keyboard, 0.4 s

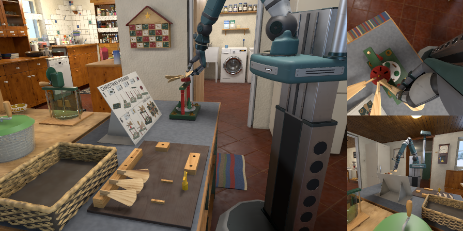R 81 211 1300, -73 68 11, 69 72 10, 0, tips 15 38 124, 20 51 124, 4 51 124. Base. Camera 479, -1 34 94, 100 3 0

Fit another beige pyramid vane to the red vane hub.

> f6
